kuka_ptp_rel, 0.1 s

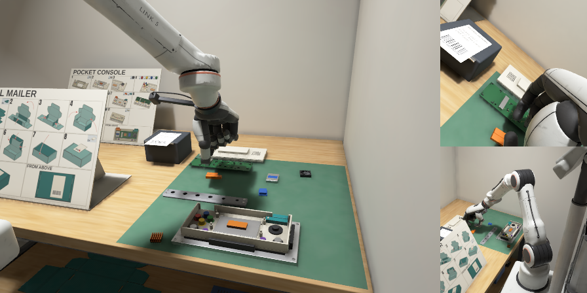R joints 46 31 102 -112 -38 96, 581 -366 858, 2 0 -100, 100 3 2, 11, tips 24 44 155, 25 90 156, 9 62 105, -14 57 94, -30 55 84. Torso joints 495. Base. Camera -175 -573 1199, 91 21 -36, 21 -98 -4

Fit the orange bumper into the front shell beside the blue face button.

PTP_REL {A1 -0.04, A2 0.62, A3 0.12, A4 0.86, A5 0.48, A6 -1.28}
GRIP(10.8)
